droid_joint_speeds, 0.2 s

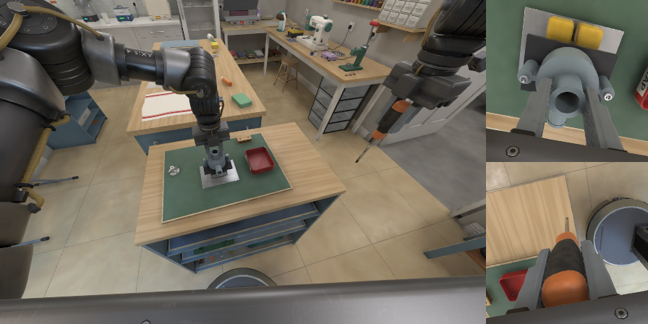R joints 154 41 -139 113 -75 40 -137, 439 -371 328, 0 -2 -100, -97 -23 1, 29. L joints 112 8 -115 93 -67 21 8, 536 81 137, 0 0 -100, 24 -97 0, 31. Torso joints 737. Base. Head -2 50. Camera 128 -3 569, 65 -3 -76, -4 -100 0

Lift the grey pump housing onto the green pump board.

[0.00, 0.00, 0.00, 0.00, 0.00, 0.00, 0.00, 1.00, 0.02, 0.00, 0.01, 0.01, -0.01, 0.01, 0.01, 1.00, 0.000, 0.000, 0.000, 0.00, 0.00, 0.00]
